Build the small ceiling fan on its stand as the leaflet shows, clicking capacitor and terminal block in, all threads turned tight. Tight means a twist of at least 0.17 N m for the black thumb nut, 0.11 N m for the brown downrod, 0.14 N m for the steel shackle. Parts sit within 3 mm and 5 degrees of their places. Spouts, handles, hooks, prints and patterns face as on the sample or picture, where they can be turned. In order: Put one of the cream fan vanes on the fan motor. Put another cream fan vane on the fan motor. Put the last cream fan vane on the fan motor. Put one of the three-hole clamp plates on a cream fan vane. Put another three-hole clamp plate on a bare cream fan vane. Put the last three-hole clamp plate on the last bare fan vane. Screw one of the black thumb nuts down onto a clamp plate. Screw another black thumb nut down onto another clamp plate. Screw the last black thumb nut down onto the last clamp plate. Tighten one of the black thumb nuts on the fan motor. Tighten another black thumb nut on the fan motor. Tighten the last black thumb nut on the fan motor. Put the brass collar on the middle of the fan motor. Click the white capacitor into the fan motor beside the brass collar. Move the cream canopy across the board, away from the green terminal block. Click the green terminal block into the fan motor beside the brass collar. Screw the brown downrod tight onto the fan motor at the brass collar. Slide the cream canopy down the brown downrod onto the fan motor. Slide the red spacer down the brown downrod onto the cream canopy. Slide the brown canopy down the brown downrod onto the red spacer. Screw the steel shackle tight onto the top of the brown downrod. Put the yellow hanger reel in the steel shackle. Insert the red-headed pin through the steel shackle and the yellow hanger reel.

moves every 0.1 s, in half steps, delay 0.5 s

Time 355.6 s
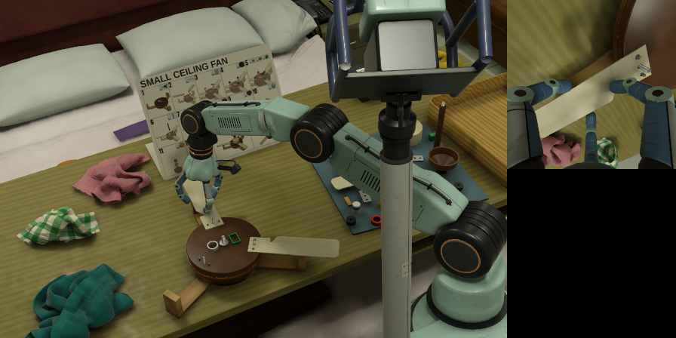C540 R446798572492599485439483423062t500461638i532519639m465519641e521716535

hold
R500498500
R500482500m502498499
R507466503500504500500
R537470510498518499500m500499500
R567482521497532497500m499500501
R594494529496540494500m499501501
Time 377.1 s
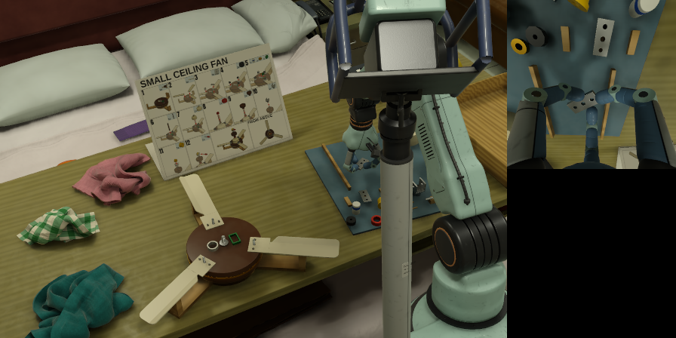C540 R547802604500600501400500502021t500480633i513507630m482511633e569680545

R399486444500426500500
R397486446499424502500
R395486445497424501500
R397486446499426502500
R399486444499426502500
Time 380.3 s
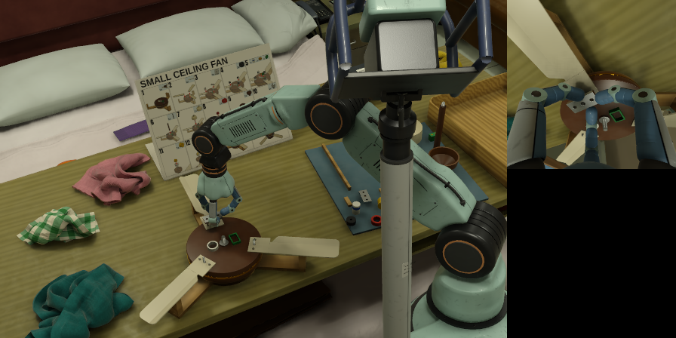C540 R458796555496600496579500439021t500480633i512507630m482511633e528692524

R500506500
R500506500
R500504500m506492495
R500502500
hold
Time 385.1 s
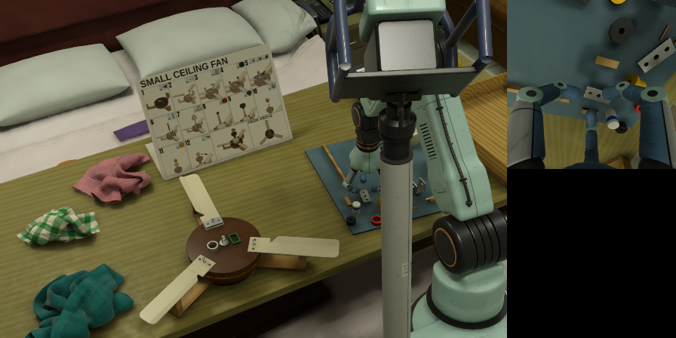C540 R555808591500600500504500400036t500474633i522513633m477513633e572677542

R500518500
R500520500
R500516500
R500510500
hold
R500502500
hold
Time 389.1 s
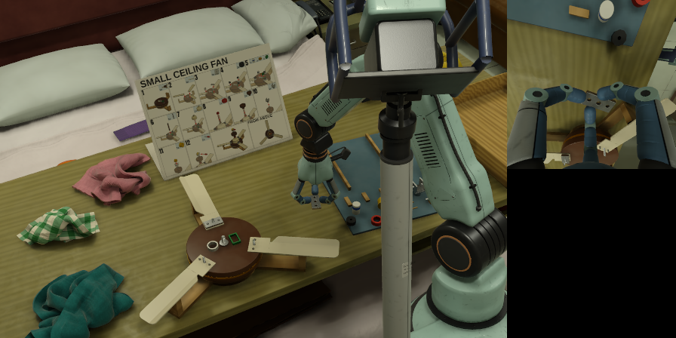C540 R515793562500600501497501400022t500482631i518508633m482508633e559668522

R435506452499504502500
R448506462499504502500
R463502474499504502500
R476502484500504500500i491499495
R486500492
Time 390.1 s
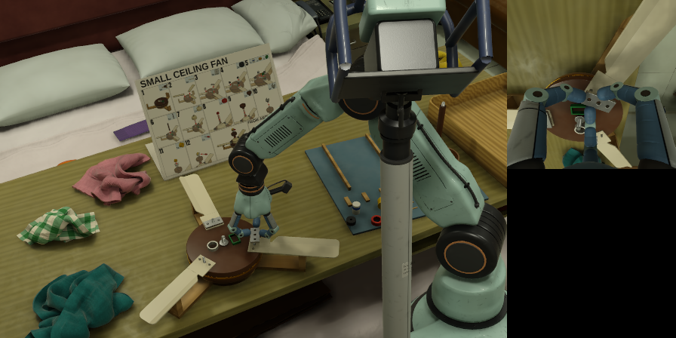C540 R482793537500600501490501401022t500482631i517508633m482508633e542674515

hold
R500502500502506501500m510499494
R501504498504510501500
R501504498504512501500
R501504498501512503500
R501506498
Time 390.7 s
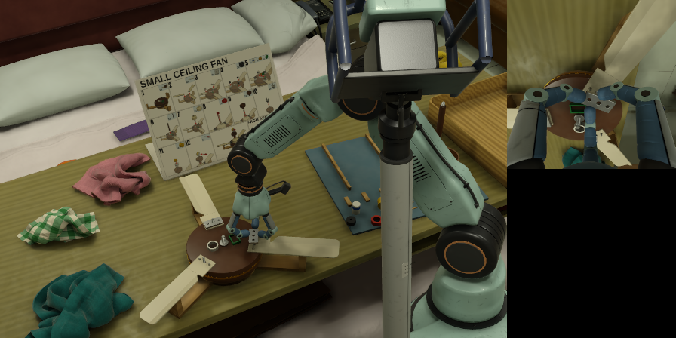C540 R482793537500600499490499401022t500482631i517508633m482508633e542674515

R500508500
R500508500
R500508500
R500510500
R500512500
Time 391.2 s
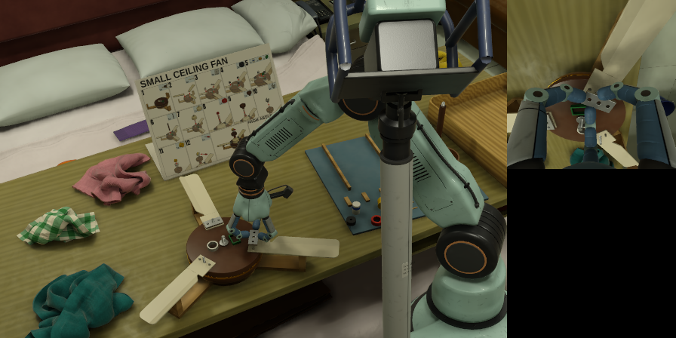C540 R482795537498600501481501402022t500483631i518508633m482508633e542674514

R500510500
R500508500
R500506500
R500506500
R500506500
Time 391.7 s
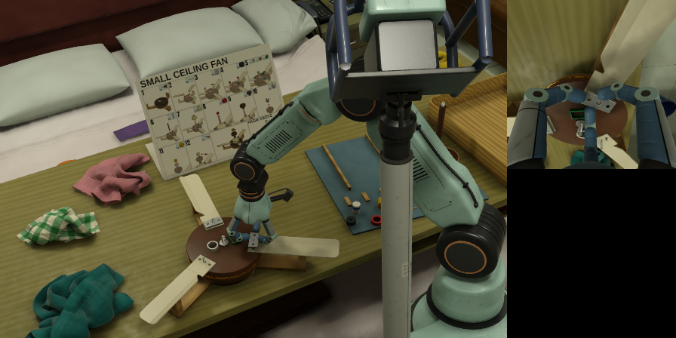C540 R482797537498600501481501402022t500483631i518508633m482508633e541675515

R500506500
hold
hold
Ri493499497m507499496
Ri497500499m503500499
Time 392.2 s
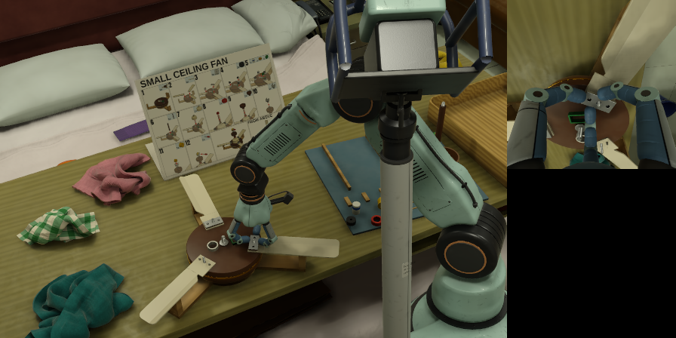C540 R482799537498600501481501402022t500483631i518508633m482508633e540676515

Rt500499500i501501500m499501500
Rt500496500i503502500m497502500
Rt500494500i505502500m496503500
Rt500496500i504502500m496502500
hold
hold
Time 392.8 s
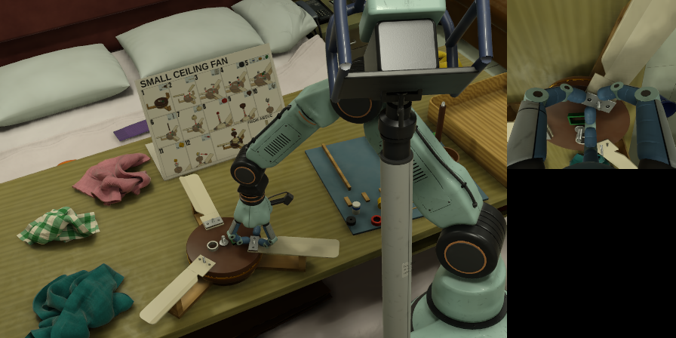C540 R482800537498600501481501402022t500483631i518508633m482508633e540676516

Ri501501500
hold
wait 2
R502480501t500496501i503503500m498502500
R507462503500504500500t500495501i502503500m498503500
R530456512500512500500
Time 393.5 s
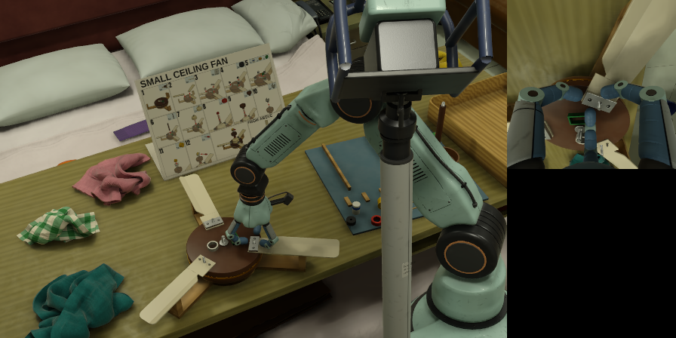C540 R482800537498600501481501402033t500477631i522511633m477511633e540676516

R558464523500520500500
R585484534500528500500
R606506543500532500500
R611518545498532499500
R611518545499532497500
R611518547501532498500
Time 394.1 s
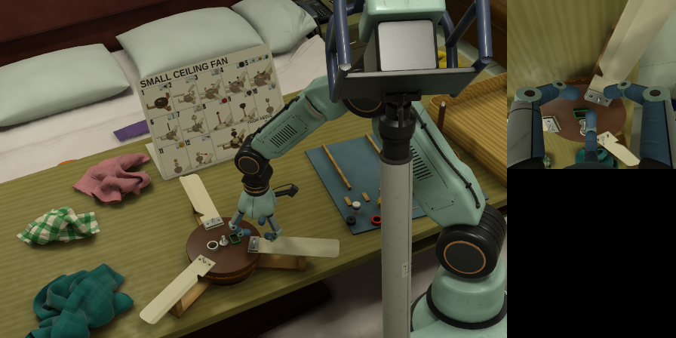C540 R488792539498600502473501404040t500473632i524514633m475514633e547670514

R611518545501532498500
R611518545501530498500
R613518546499532497500
R613518546498532499500
R611518545500532500500
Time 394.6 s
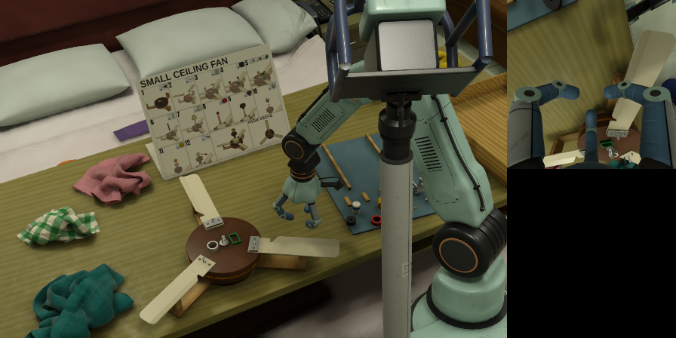C540 R518795552498600501445500416040t500473632i524514633m475514633e561665518

R611518545501532498500
R609518544501532498500
R604518542501532498500
R595516538499530497500
R577516533499532497500
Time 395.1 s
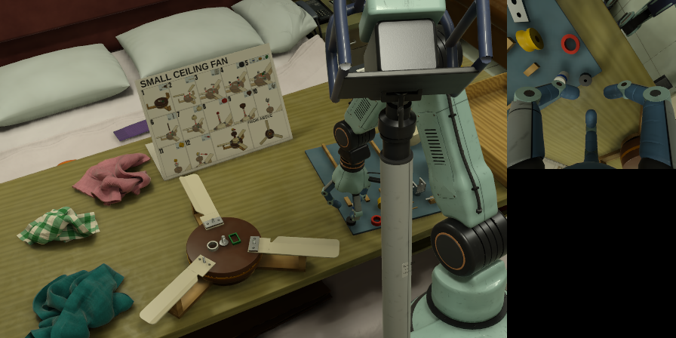C540 R548800564498600500423499437040t500473632i524514633m475514633e571664525

R559518526501530498500
R537520515501520498500
R515522506501510498500
R504516501501504498500
R502508501501502498500
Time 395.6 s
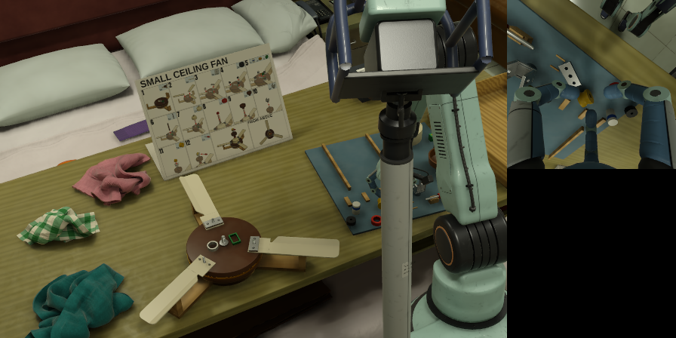C540 R574805575499600500407499462040t500473632i524514633m475514633e581667533

hold
hold
hold
hold
hold
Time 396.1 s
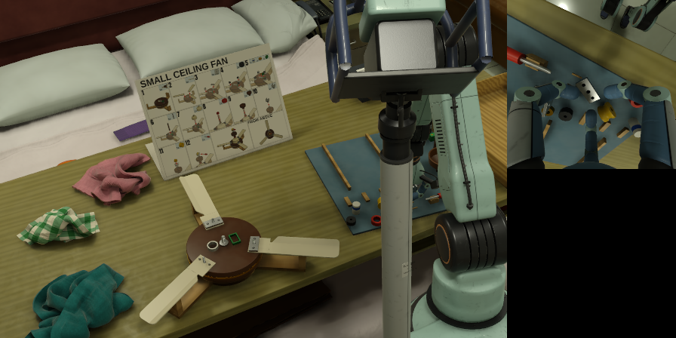C540 R579809577500600500404500472040t500473632i524514633m475514633e582670537

R500510500
R498518499
R498522499
R500522500
R500520500
R500514500
Rt500499501m500501501
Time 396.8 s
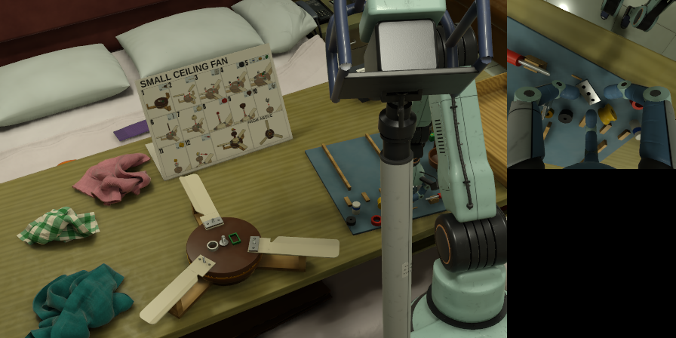C540 R579811577500600500404500472040t500473632i524514633m475514633e582671539

Rm499501502
hold
hold
R501494498t500498502
R500480500m498501503
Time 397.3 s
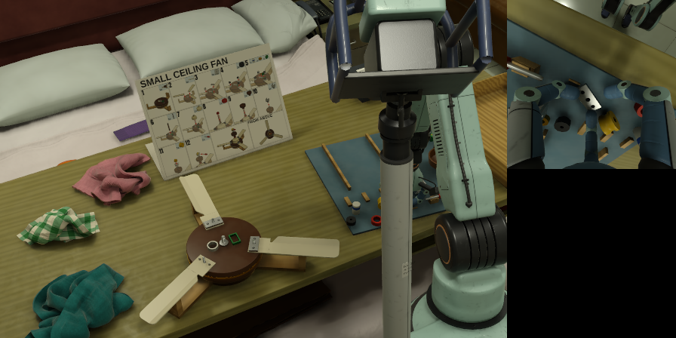C540 R579815577500600501404500472039t500473631i524514633m477514631e581673542

R500474500t500499501m499501501
R500476500m500500499
R500486500t500501499
hold
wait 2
R500482500
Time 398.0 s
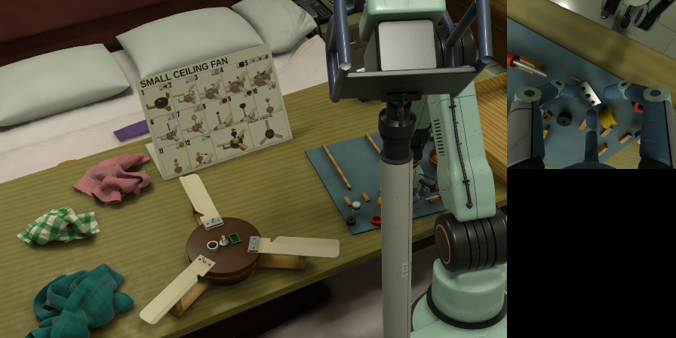C540 R579811577500600500404500472041t500471633i524514633m475515634e582671538

R503468499500506500500
R509484499500530500500
R515508500500554500500
R514520502500566500500
R511520500500568500500
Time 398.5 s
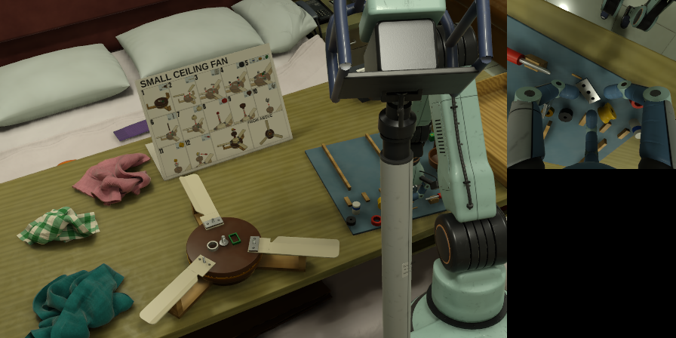C540 R579808577500600500404500472040t500472632i524514633m475514632e582669536

R507514499500566500500
R504510500500558500500
R504506501500538500500
R502504501500518500500
R500502500500508500500
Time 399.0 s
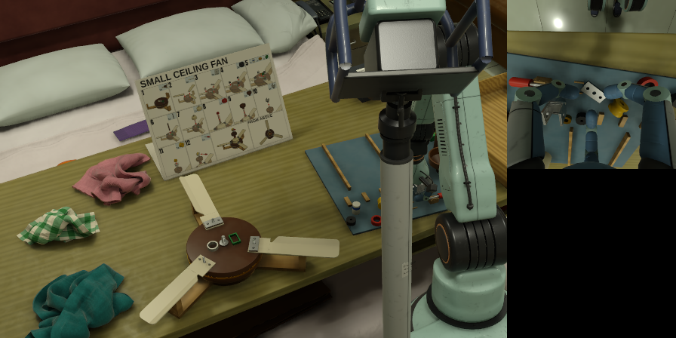C540 R582809577500600500402500519040t500472632i524514633m475514632e583670537

hold
hold
hold
hold
Rt500501500i497499499m502499500
